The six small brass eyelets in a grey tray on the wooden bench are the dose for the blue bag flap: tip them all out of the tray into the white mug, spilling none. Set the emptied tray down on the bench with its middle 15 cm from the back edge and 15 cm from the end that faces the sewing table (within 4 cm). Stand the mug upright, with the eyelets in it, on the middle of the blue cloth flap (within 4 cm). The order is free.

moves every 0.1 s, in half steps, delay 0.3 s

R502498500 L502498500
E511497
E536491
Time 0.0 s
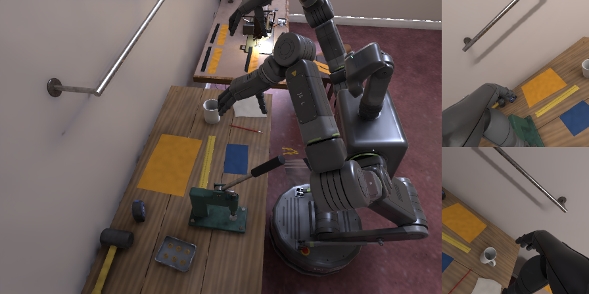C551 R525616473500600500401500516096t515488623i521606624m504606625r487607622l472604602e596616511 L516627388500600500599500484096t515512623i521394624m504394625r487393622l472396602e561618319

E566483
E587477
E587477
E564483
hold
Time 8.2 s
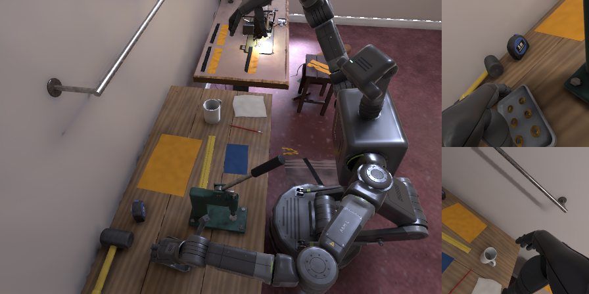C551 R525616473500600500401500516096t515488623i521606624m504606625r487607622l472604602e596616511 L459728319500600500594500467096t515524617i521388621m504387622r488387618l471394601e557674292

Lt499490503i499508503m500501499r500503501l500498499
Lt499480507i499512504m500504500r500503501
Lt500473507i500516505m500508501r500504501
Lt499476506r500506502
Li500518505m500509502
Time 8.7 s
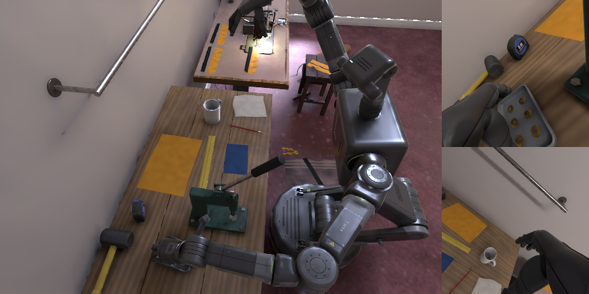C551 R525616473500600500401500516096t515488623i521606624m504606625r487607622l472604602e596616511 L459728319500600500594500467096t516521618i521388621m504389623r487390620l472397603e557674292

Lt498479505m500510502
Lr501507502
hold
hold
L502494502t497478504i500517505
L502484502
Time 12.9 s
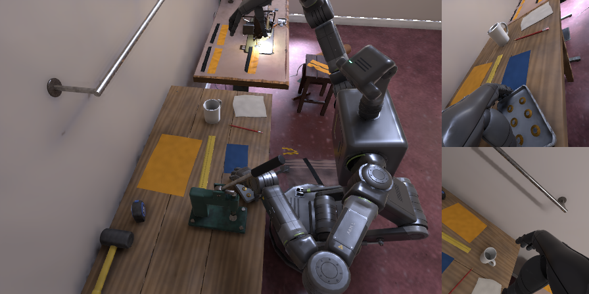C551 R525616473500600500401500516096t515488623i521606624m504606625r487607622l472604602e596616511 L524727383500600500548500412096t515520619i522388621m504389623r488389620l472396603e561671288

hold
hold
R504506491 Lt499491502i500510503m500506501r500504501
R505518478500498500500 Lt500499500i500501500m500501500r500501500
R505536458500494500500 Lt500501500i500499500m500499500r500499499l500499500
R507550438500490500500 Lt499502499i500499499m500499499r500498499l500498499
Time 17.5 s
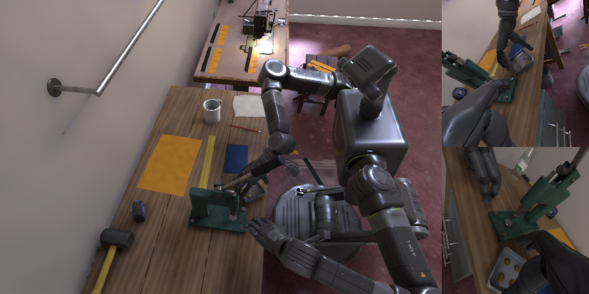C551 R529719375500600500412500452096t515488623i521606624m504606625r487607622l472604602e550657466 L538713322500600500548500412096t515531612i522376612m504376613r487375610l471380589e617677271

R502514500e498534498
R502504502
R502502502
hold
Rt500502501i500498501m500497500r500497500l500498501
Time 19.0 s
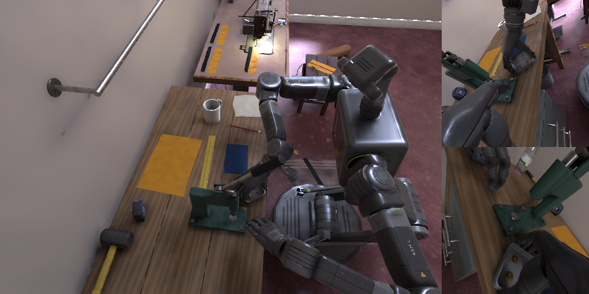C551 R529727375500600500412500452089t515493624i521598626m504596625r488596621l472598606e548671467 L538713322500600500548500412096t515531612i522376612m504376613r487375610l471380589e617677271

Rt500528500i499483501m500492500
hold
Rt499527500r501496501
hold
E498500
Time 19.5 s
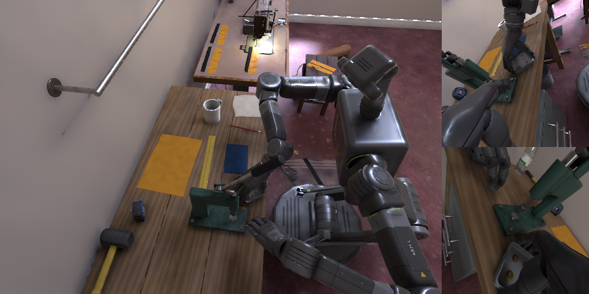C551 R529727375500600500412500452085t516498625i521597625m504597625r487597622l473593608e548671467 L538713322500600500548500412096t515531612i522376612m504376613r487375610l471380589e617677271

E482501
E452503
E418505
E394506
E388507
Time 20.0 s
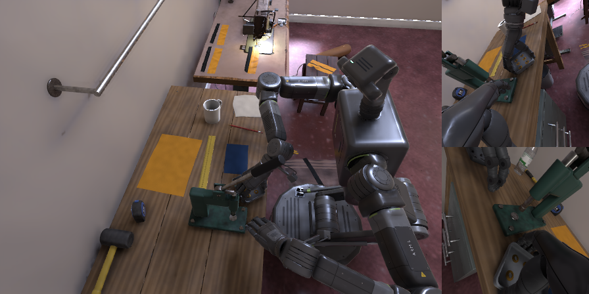C551 R529727375500600500412500452085t515497624i521597625m504597625r488597622l473593608e548671467 L538713322500600500548500412096t515531612i522376612m504376613r487375610l471380589e617677271

E403506
E434504
L502498501
hold
hold
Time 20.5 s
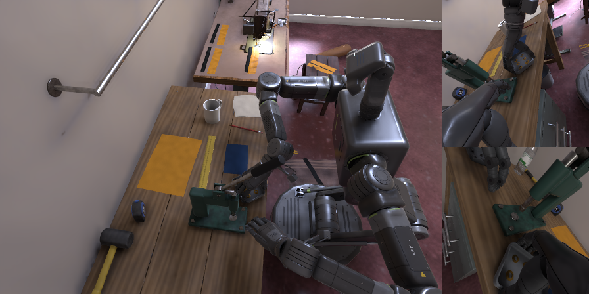C551 R529727375500600500412500452085t515497624i521597625m504597625r488597622l473593608e548671467 L538713322500600500548500412096t515531612i522376612m504376613r487375610l471380589e617677271

Ri500483501r500497500
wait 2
R503488501e499504498
R502476504500502500500e499504498
R499454507500506500500e500488496
R493434514500514500500
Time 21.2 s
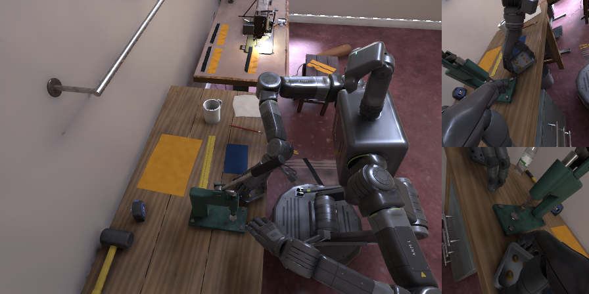C551 R529727375500600500412500452085t515497624i521597625m504597625r488597622l473593608e548671467 L538713322500600500548500412096t515531612i522376612m504376613r487375610l471380589e617677271

R484428533500522500500
R473432553499530498500
R465440565498534496500
R463444566498534496500
R461446567497534497500
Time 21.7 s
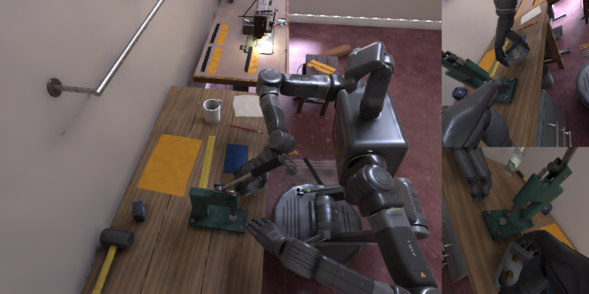C551 R527715378500600500408500461085t515497624i521597625m504597625r488597622l473593608e548666468 L538713322500600500548500412096t515531612i522376612m504376613r487375610l471380589e617677271

R462448569496534495500
R461450571495534493500
R462454573495534493500
R460460574492532492500
R460464574490532491500
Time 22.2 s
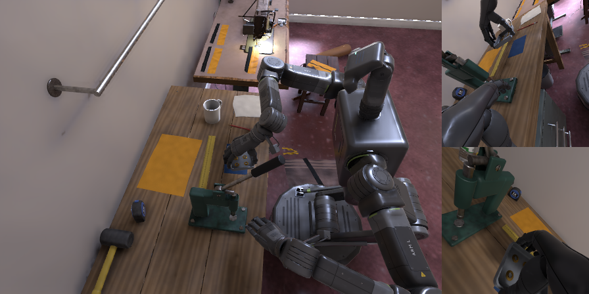C551 R517701395503600497400503491085t515497624i521597625m504597625r488597622l473593608e551659479 L538713322500600500548500412096t515531612i522376612m504376613r487375610l471380589e617677271

R459468577488532492500
R461470576489532494500
R461474576486532493500
R460474574484532494500
R463478575482530495500
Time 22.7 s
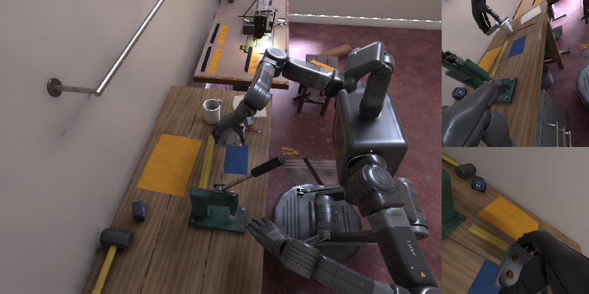C551 R506691414509599487403511521085t515497624i521597625m504597625r488597622l473593608e554656489 L538713322500600500548500412096t515531612i522376612m504376613r487375610l471380589e617677271

R464478572481528495500
R464478572481530495500
R465478570479530496500
R467478569477528497500
R467482571475528498500
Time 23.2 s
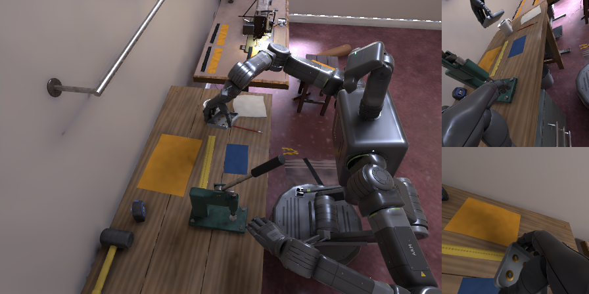C551 R495685433508595469413522544085t515497624i521597625m504597625r488597622l473593608e558657499 L538713322500600500548500412096t515531612i522376612m504376613r487375610l471380589e617678271

R468484568476528500500
R468488566476526500500
R470492566475526502500
R471498565473526503500
R472504562474524505500
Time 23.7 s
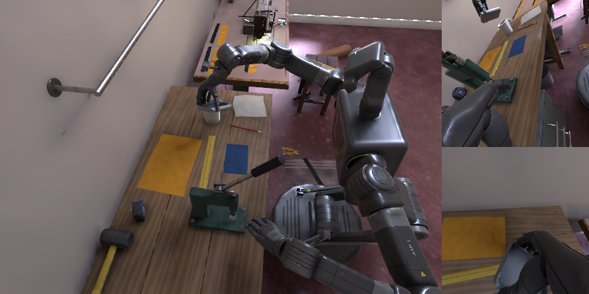C551 R486680450500586449428536559085t515497624i521597625m504597625r488597622l473593608e562659507 L538713322500600500548500412096t515531612i522376612m504376613r487375610l471380589e617678271

R476508556476522506500
R483508540483516505500
R490504526488512503500
R497502512
R501498506498502501500
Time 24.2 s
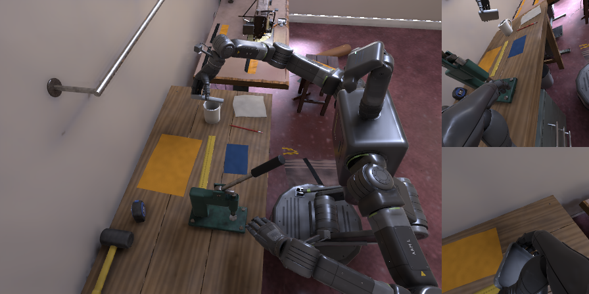C551 R477680466485571432441549564085t515497624i521597625m504597625r488597622l473593608e566664514 L538713322500600500548500412096t515531612i522376612m504376613r487375610l471380589e617678271

R503498501
hold
R503498501498500501500
R503502507492500501500
R506506513486498502500
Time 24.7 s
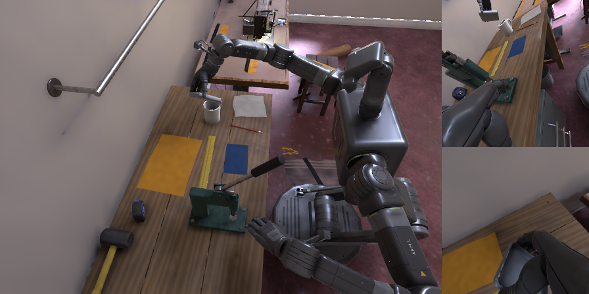C551 R475681469480567429443551564085t515497624i521597625m504597625r488597622l473593608e567666515 L538713322500600500548500412096t515531612i522376612m504376613r487375610l471380589e617678271

R507512521476498506500
R507514527468498507500
R509516531466500508500
R510512528466500508500
R508512525469500509500
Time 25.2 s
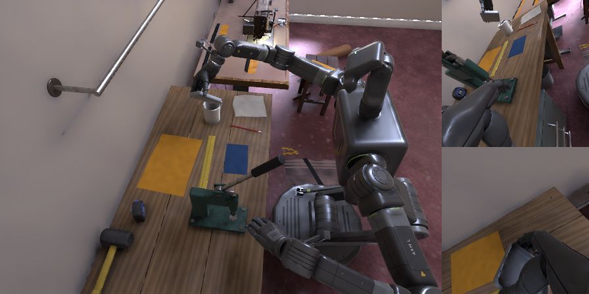C551 R475682472479556420441558557085t515497624i521597625m504597625r488597622l473593608e570670518 L538713322500600500548500412096t515531612i522376612m504376613r487375610l471380589e617678271

R508512523473500507500
R507510521476500506500
R506506519477500508500
R506502519479500507500
R507502517478500505500
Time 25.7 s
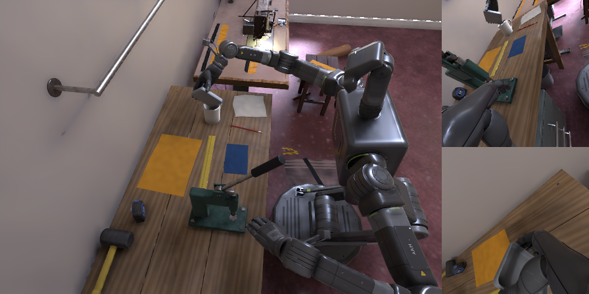C551 R477685478476531408437567539085t515497624i521597625m504597625r488597622l473593608e578681525 L538713322500600500548500412096t515531612i522376612m504376613r487375610l471380589e617678271

R506502515478500505500
R507502517479500507500
R505500517479500507500
R505502517478500505500
R505502515478500505500
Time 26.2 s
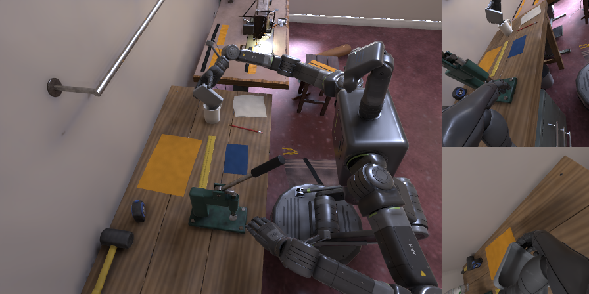C551 R478686482475511404433570525085t515497624i521597625m504597625r488598622l473593608e582688528 L538713322500600500548500412096t515531612i522376612m504376613r487375610l471380589e617678271

R505502517479500507500
R505502517479500507500
R505502517476500506500
R506502519476500506500
R506502519475500507500
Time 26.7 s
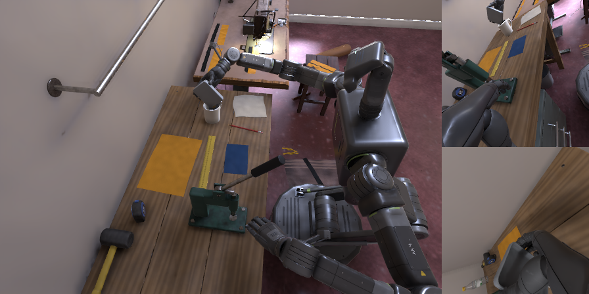C551 R479686487475490404429569512085t515497624i521597625m504597625r488598622l473593608e585694528 L538713322500600500548500412096t515531612i522376612m504376613r487375610l471380589e617678271

R508504523471500508500
R508506523469500509500
R508506523471500508500
R506506519473500507500t501526501i500482502m501492501
R505506515479500507500
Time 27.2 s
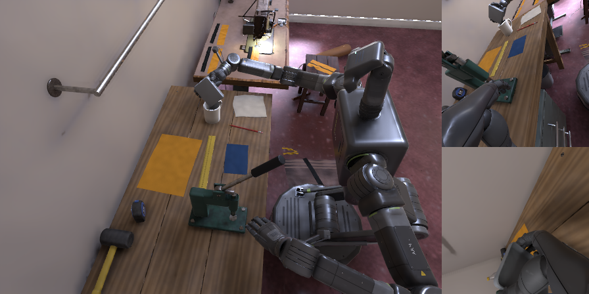C551 R480687492476466409425566496085t515497624i521597625m504597625r488598622l473593608e587702526 L538713322500600500548500412096t515531612i522376612m504376613r487375610l471380589e617678271

R504504509486500504500
R502494499504500498500
R500490485519500494500
R499486477530500494500
R495486474535500491500
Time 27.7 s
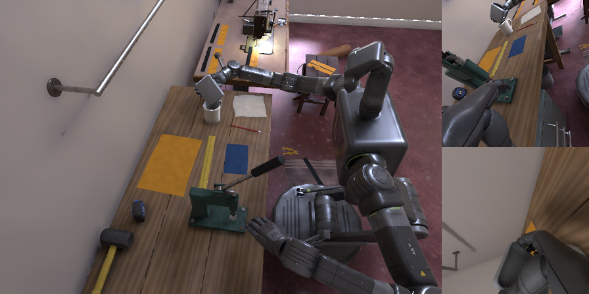C551 R481688496478449417422560484085t515497624i521596626m504597626r488597622l473593608e588710523 L538713322500600500548500412096t515531612i522376612m504376613r487375610l471380589e617678271

R494486472539500490500
R496488471539500490500
R496492471539500490500
R496492471538500488500
R496490471536500489500
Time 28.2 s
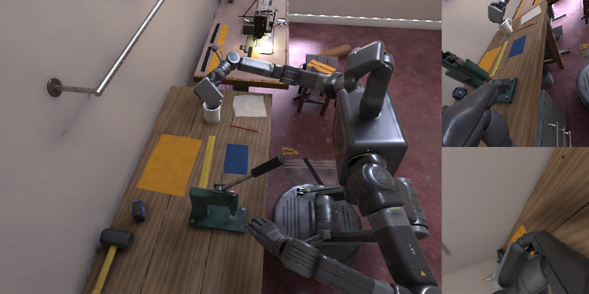C551 R479686489475478406427568503085t515497624i521596626m504597626r488597622l473593608e587701527 L538713322500600500548500412096t515531612i522376612m504376613r487375610l471380589e617678271

R496488471537500490500
R496490471539500490500
R496490471539500490500
R496484471539500490500
R495480469539500490500t502527501i499482501m500493500
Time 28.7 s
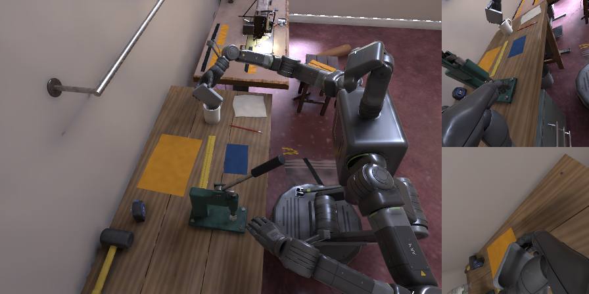C551 R478686481475514404433569527085t515497624i521596626m504597626r488597622l473593608e582689528 L538713322500600500548500412096t515531612i522376612m504376613r487375610l471380589e617677271

R494476470539500490500
R494478470537500490500
R495480474531500491500
R496484480525500493500
R498488490515500495500
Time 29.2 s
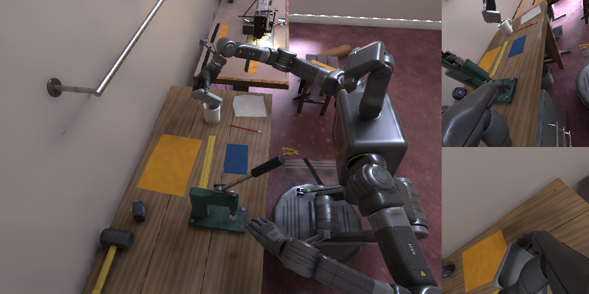C551 R476683474478549416440561551085t515497624i521596626m504597626r488597622l473593608e574676523 L538713322500600500548500412096t515531612i522376612m504376613r487375610l471380589e617678271

hold
R503498503
R503498503500500500500
R502498504
R495496513504496500500
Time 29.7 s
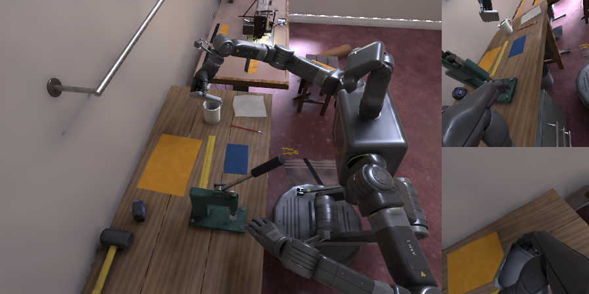C551 R475681471480562424443555561085t516497624i521596626m504597626r488597622l473593608e568668517 L538713322500600500548500412096t515531612i522376612m504376613r487375610l471380589e617678271

R485494526512492502500
R475500539520486502500
R469512548527482501500
R469524548531480502500
R473528542532480504500
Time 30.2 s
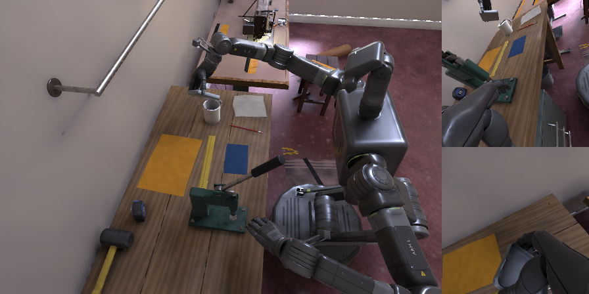C551 R473681474483567427440551561085t516497624i521596626m504597626r488597622l473593608e567667515 L538713322500600500548500412096t515531612i522376612m504376613r487375610l471380589e617678271

R478532536532480504500
R481536532534480503500
R481538528534480503500
R481538526531480502500
R483540527531480502500
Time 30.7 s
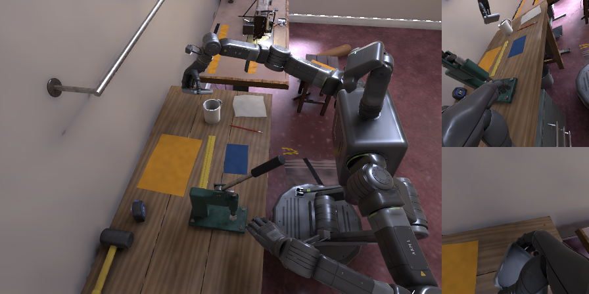C551 R465689486494584447428533561085t516497624i521596626m504597626r488597622l473593608e562664508 L538713322500600500548500412096t515531612i522376612m504376613r487375610l471380589e617678271

R485542526531480502500
R484544524534480503500
R485548522532480504500
R486558519532480504500
R488566518529480503500
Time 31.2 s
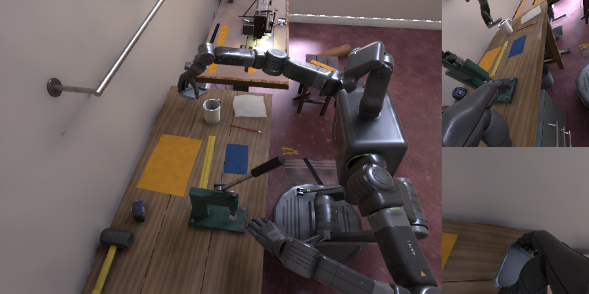C551 R460701494500596473417515553085t516497624i521596626m504597626r488597622l473593608e559666503 L538713322500600500548500412096t515531612i522376612m504376613r487375610l471380589e617678271

R491570515522484501500
R496572511515492500500
R501560506507496501500
R501538502
R502520504
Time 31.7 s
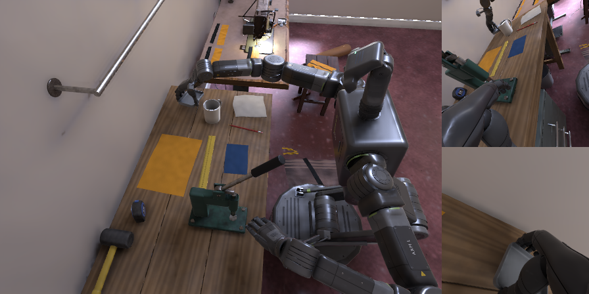C551 R457718499501600498409502540085t516497624i521596626m504597626r488597622l473593608e557672501 L538713322500600500548500412096t515531612i522376612m504376613r487375610l471380589e617678271

R503512501t500520501i499487501m500495500
Rt500507501i500496501m500498500r500499500
R503500501t500499500i500501500m500501500r500501500
Rt500499500i500501500m500501500r500502500l500502500
Rt500499500i500501500m500502500r500502500
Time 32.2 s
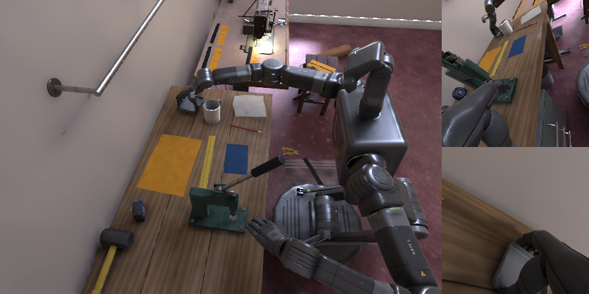C551 R456727500501600500408500539085t516496624i521596626m504597626r488597622l473593608e558677501 L538713322500600500548500412096t515531612i522376612m504376613r487375610l471380589e617678271

Rt500499500i500502500m500503500r500503500l500503499
Rt500495499m500506500r500506500l500506497
Rt500494499i500505499m500507500r500506500l500508496
Ri500506499r500505500l500507496
Rl499507497
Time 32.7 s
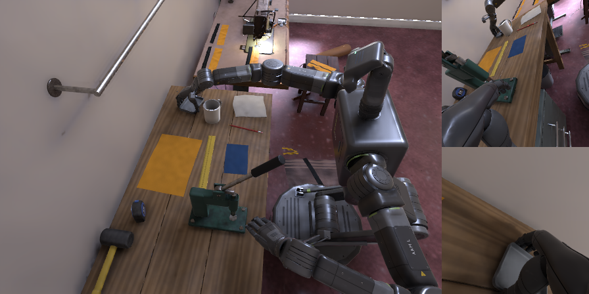C551 R456727500501600500408500539092t516493624i521600625m504600626r488600622l473595607e558677501 L538713322500600500548500412096t515531612i522376612m504376613r487375610l471380589e617678271

Rl499506497
Rl499504498
hold
Rt499500500
hold
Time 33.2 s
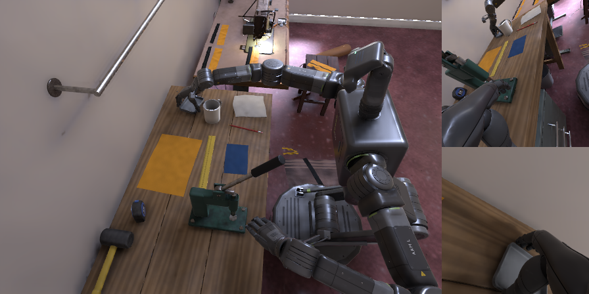C551 R456727500501600500408500539096t516487623i521606624m504606626r487607622l472605602e558677501 L538713322500600500548500412096t515531612i522376612m504376613r487375610l471380589e617678271

hold
R503480501
R503460501
R503430501500496500500
R504408500500492500500
R510396498500488500500
R519402489500486500500
R545428474500486500500
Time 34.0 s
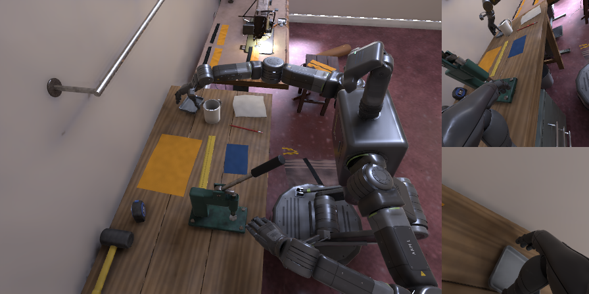C551 R457720500501600500408501539096t515487623i521606624m504606626r487607622l472605602e558674501 L538713322500600500548500412096t515531612i522376612m504376613r487375610l471380589e617678271

R573456457498484501500
R588484451498484501500
R589498448500486500500
R586508447499488498500
R578510453499490498500
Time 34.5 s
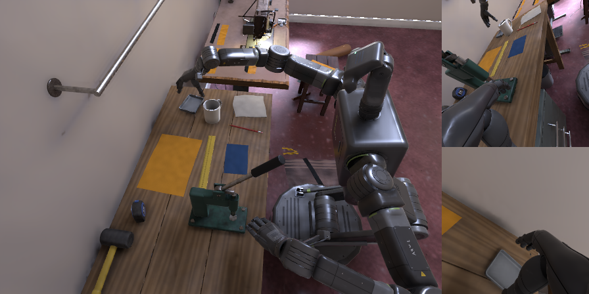C551 R465699494500600501404500527096t515487623i521606624m504606626r487607622l472605602e564665510 L538713322500600500548500412096t515531612i522376612m504376613r487375610l471380589e617678271

R557506466497492499500
R537504480
R518502490
R507500497
hold
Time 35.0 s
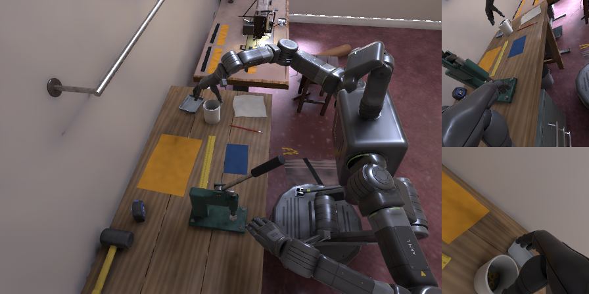C551 R485699482499600501401499517096t515487623i521606624m504606626r487607622l472605602e574666522 L538713322500600500548500412096t515531612i522376612m504376613r487375610l471380589e617678271

hold
R503508501t500502501i500499501r500498500l500498501
R502520499t500509502i500496501m500498500
R503532501t500502501i500499501m500499500
R503536501i500501500m500498500
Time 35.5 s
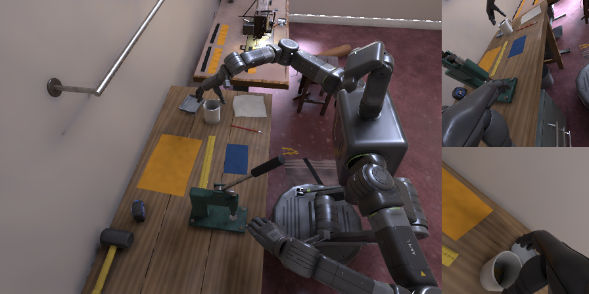C551 R487700480500600500401500516096t515488623i521606624m504606626r487607622l472605602e575666523 L538713322500600500548500412096t515531612i522376612m504376613r487375610l471380589e617677271

R503534501
R503526501
R503516501
R503510501
hold
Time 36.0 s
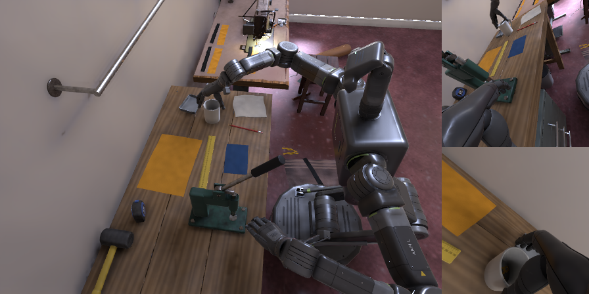C551 R487709480500600500401500516096t515490624i521604625m504604626r488605622l472603603e575670524 L538713322500600500548500412096t515531612i522376612m504376613r487375610l471380589e617678271

hold
Rt500505501i500496501m500498500r500498500
Rt500507501i500494501m500496500r500495500l500498501
Ri500494500m500496500
Rt500504500i500496500m500496500r500495500l500499501
Rt500503500i500497500m500495500r500495500
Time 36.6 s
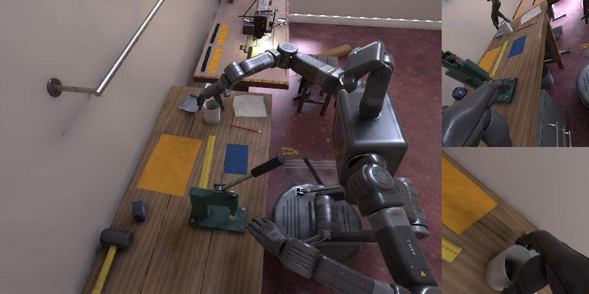C551 R487711480500600500401500516096t515491624i521603625m504604626r488604622l472603603e575671524 L538713322500600500548500412096t515531612i522376612m504376613r487375610l471380589e617678271

Rt500503500i500496500m500495500r500495500
Rt500503500m500495500r500495500l500497501
Rt500504500i500497500m500495500r500495500l500496502
Ri500496500m500495500r500495500l500499501
Rt500503500m500495500r500495500l500501500
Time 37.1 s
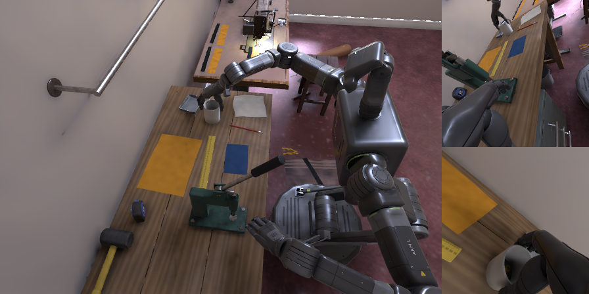C551 R487711480500600500401500516081t515499625i521594626m504596625r488596622l472601604e575671524 L538713322500600500548500412096t515531612i522376612m504376613r487375610l471380589e617678271

Rt500499500i500501500m499500500l500497501
Rt500508500i500498500m500499500l500492503
Rt500517500i500493500m500496499l500491503
Rt501522499i500489500m500494499
Rm500493499r500496500
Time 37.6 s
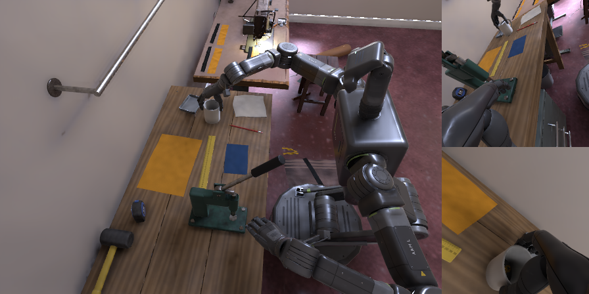C551 R487711480500600500401500516075t515502625i521591626m504592626r488588622l472596606e575671524 L538713322500600500548500412096t515531612i522376612m504376613r487375610l471380589e617678271

Rt501522499i499488500m500491500l500497501
hold
hold
R503484501
R504466498
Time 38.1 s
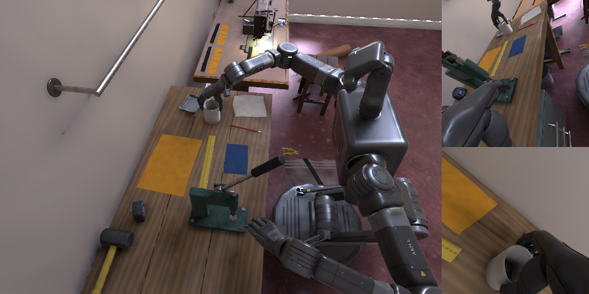C551 R487711480500600500401500516071t516505625i521590625m504592625r487588622l472588609e575671524 L538713322500600500548500412096t515531612i522376612m504376613r487375610l471380589e617678271

R511442480500498500500
R521432458500494500500
R532446434501492502500
R540472417500490500500t499522498m501492499
R544490409502488499500
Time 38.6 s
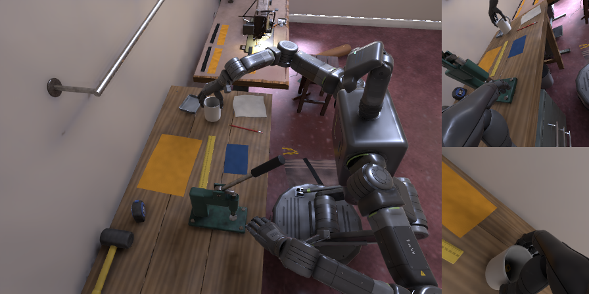C551 R489703477500600500401500515071t516505625i521589625m503592625r487587622l472587609e575669523 L538713322500600500548500412096t515531612i522376612m504376613r487375610l471380589e617678271

R543496407500488500500
R545498407500488500500
R545496407500488500500
R545496408500488500500
R545496407499488498500
